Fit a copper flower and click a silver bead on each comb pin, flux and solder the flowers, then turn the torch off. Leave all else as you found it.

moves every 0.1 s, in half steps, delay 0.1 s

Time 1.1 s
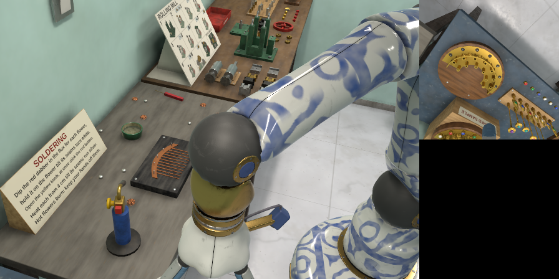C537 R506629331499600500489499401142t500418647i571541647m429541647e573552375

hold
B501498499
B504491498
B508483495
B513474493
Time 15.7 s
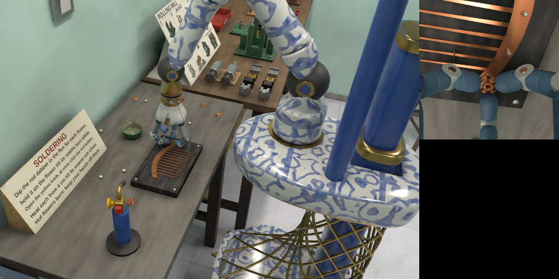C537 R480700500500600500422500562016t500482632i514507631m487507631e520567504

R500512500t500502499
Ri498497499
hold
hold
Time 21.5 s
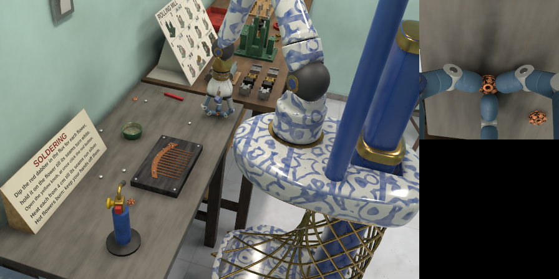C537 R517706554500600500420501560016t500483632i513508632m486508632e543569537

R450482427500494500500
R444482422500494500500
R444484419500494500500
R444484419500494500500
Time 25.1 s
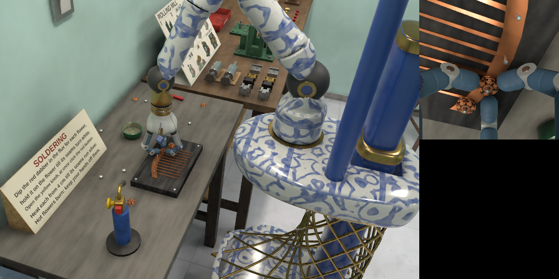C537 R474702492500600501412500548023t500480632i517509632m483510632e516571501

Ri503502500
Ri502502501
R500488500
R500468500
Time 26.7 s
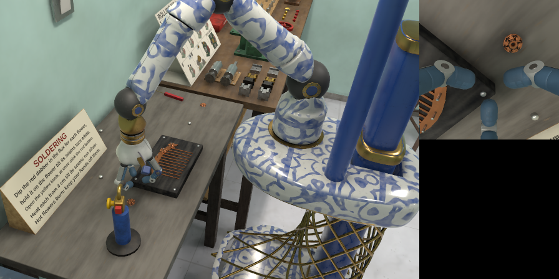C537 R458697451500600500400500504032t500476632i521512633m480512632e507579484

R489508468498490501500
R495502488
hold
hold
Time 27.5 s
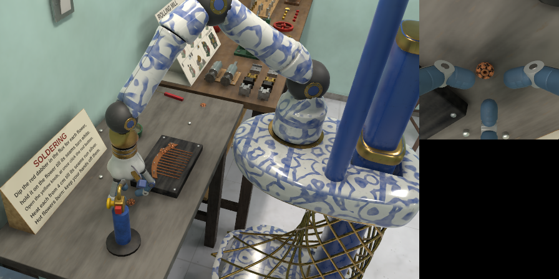C537 R456700443500600500400500495032t500476632i521512633m480512632e503584480

R502532506
R503530503
R501526502
R500518503
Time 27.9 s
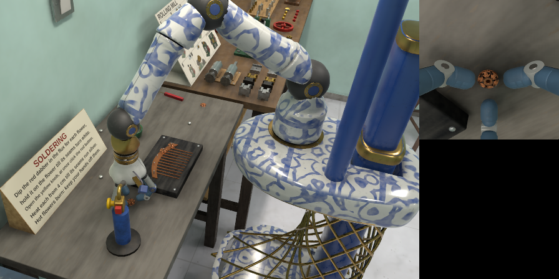C537 R456706444500600500400500495032t500476632i521512633m480512632e501587479

R500510500
hold
Rm500500501
hold
Rt500503501i498499501m502499501
Rt500505501i496498501m504498501
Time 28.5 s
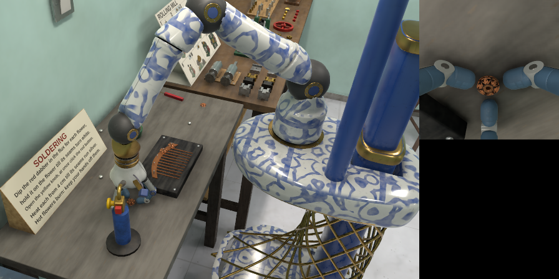C537 R456708444499600500400499495031t500476632i520512632m480512632e501588479

hold
Rt500504500i496497500m504497500
Rt500503500i496497500m504497500
Rt500503500i496497500m504497500
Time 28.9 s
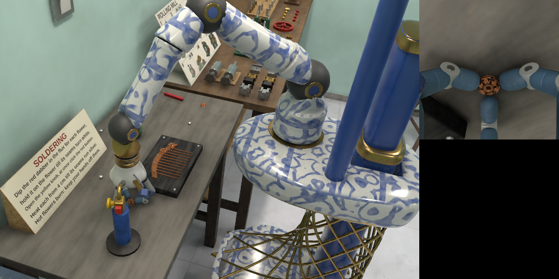C537 R456708444499600500400499495021t500482633i516509632m484509632e501588479

Rt500503500i496498500m504498500
Rt500500499i499499499m501499499
Rt500502498i496498497m504498497
hold
R501500502
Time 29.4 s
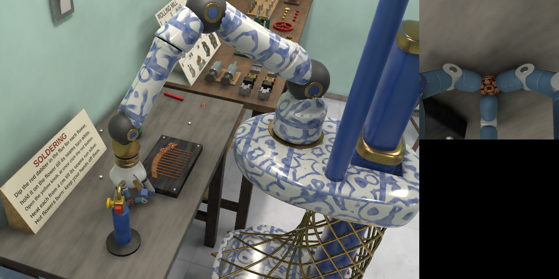C537 R456708444500600500400500495017t500483632i514508632m486508632e501588479

R500490500
R500474500
R501454504
R504438515500502500500
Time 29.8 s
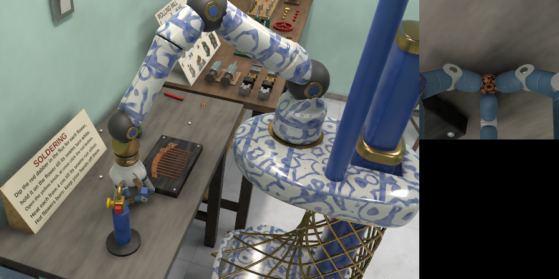C537 R456704444500600500400500495016t500483632i514508632m487507632e503584480

R513446541500506500500
R523462569500510500500
R528478588502512499500e529464554
R528490591500514497500e526472554
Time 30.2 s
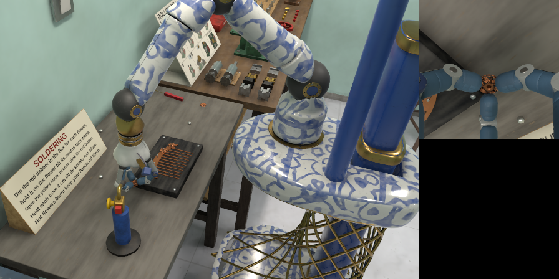C537 R459695452499600500400499499016t500483632i514508632m487507632e508577486

R529494592500514497500
R530494590500512500500
R530494587500512500500
R525496578502512499500
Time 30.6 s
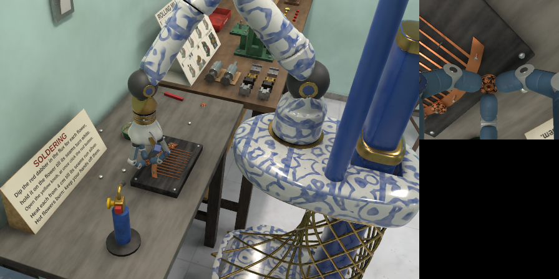C537 R466693474499600500400499510016t500483632i514508632m487507632e516570498

R517498558502508499500
R512498537502506499500
R507498518
hold
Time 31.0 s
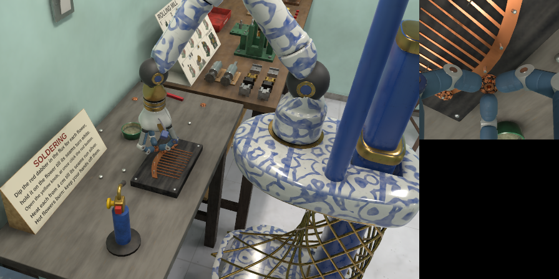C537 R470693485500600500401500516016t500483632i514508632m487507632e519568502

hold
hold
R500516497
R503532495
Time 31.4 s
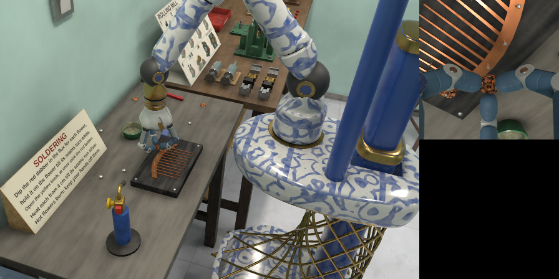C537 R470693485500600500401500516016t500483632i514508632m487507632e519568501

R502534496
R503526497i497497498m502499499
R502522499
R500518500
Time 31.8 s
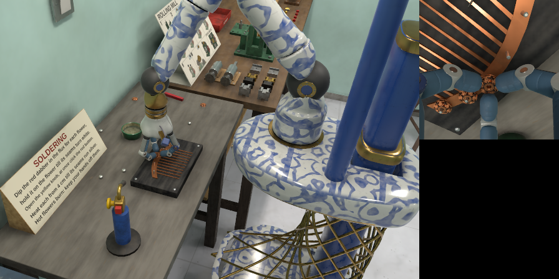C537 R470699485500600501401500516016t500483632i514508632m487507632e515571501

R500512500
Rt500501499i499498499m501499500
hold
Ri498498499m502499499
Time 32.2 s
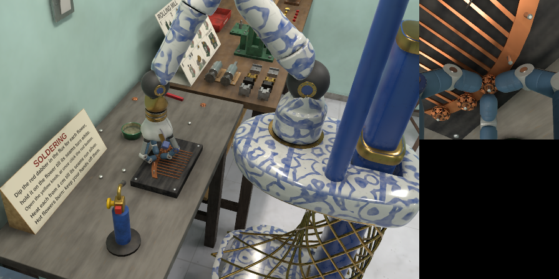C537 R470701485500600500401500516016t500483632i514507632m486507632e514572500

Ri498499499
Ri499500500m501500500
Rt500499500i500501500m499500500
Rt500498500i501501500m499501500
Rt500497500i502502500m498501500
Rt500497500i503502500m497502500
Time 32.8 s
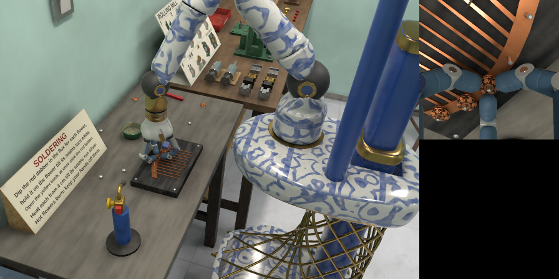C537 R470702485500600500401500516018t500482632i515507631m485507632e514572500

Rt500495500i505503500m494504500
Rt500496501i505503501
Rm497503501
hold
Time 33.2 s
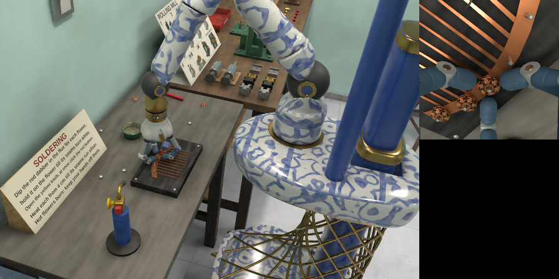C537 R470702485500600501401500516030t500477632i520511632m480511632e514572500

R500496500
R500478500
R501460504i500501500
R511456530
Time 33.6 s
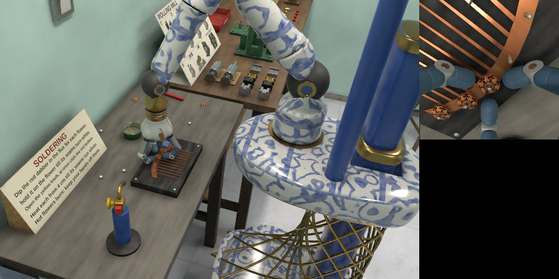C537 R470699485500600501401500516032t500476633i521511632m480512633e517570501

R523462559499500498500
R532480583
R536500594500498500500
R540510599500498500500
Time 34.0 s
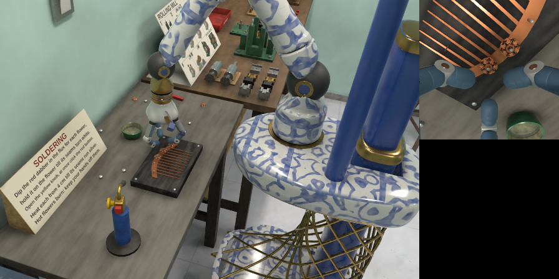C537 R476693498500600500401500515032t500476633i521512632m480512633e525565509

R539510598e527498555
R537508599
R539510600500498500500
R539510598
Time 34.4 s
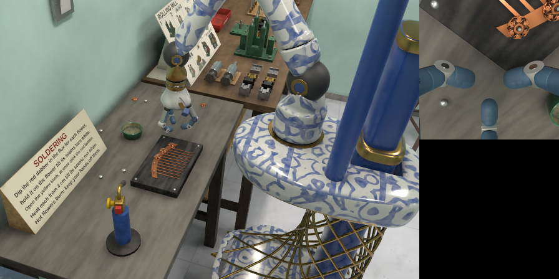C537 R483694517500600500401500515032t500476633i521512632m480512633e529565517

R538508596
R539508598
R539510598
R537510599500498500500
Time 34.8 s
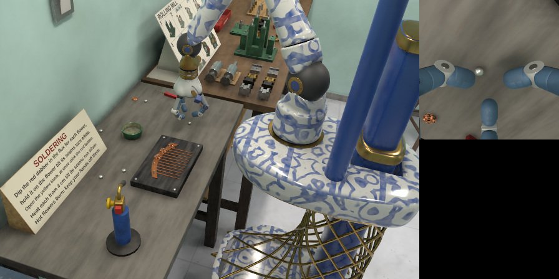C537 R493697541500600500401500514032t500476633i521512632m480512633e537567531

R536510597
R536510594
R534508586
R526506566
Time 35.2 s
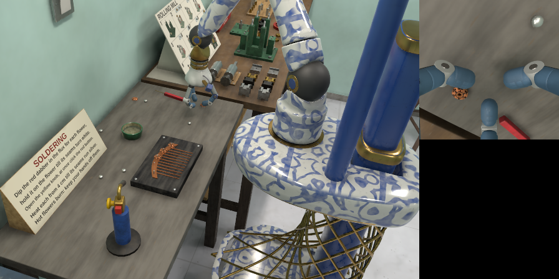C537 R501699561500600499401500513032t500476633i521512632m480512633e544571541

R517504546
R508502522
hold
hold
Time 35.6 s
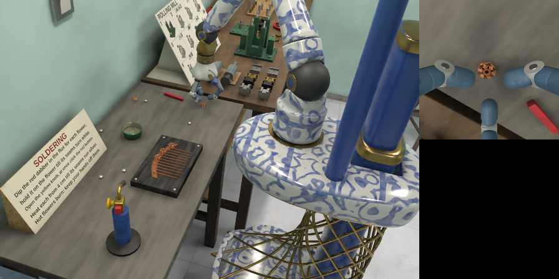C537 R504700569500600499401500513032t500476633i521512632m480512633e546573543

hold
hold
R500512500
R501524502
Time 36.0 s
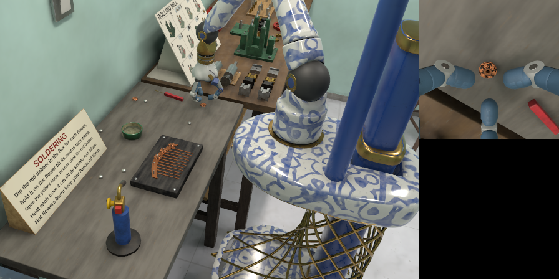C537 R504701569500600500401500513032t500476633i521512632m480512633e545574544

R500530503
R498530501
R500526500
R500518500
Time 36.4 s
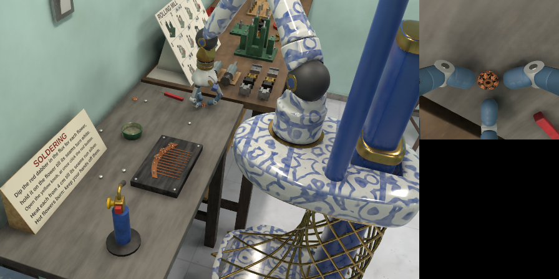C537 R504707570500600500401500513032t500476633i521512632m480512633e543577546

R502510499
hold
hold
Rt500505500i496498500m504497500
hold
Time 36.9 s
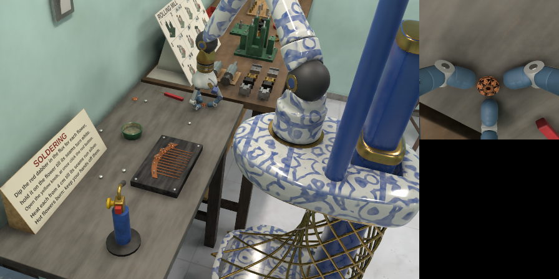C537 R504708570500600500401500513031t500477632i520512632m480512632e542578547

Ri496498500
Rt500503500i496497500m504498500
Rt500503500i496497500
Rt500503500i496498500m504498500
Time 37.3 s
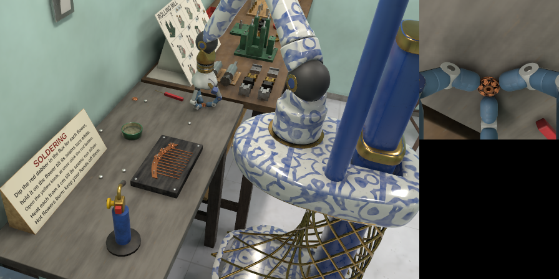C537 R504708570500600500401500513020t500482632i515509632m485509632e542578547

Rt500499500i500500501m501499500
Rt500500499i498499499m502499499
Rt500502498i496498497m504498497
hold
